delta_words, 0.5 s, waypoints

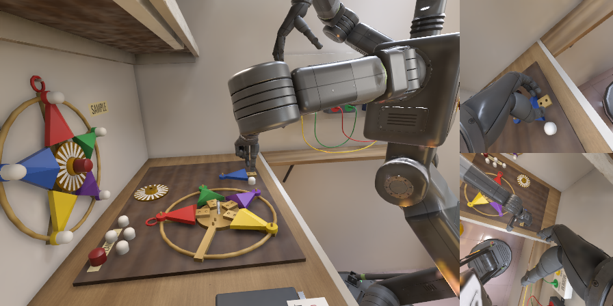R 214 -61 742, 40 91 -7, -89 40 23, 96, tips 15 -12 123, 21 106 124, 4 106 125, -13 107 122, -28 104 102. L 65 300 754, 0 100 0, 8 0 -100, 32, tips 15 -24 124, 24 -70 125, 6 -71 125, -10 -41 66, -22 -39 60. Base. Camera 1211, -1 31 95, 100 4 0

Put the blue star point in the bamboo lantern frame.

R right 0 L right 1 down 25 close 1t500501500i500501500l500500500 B500500500
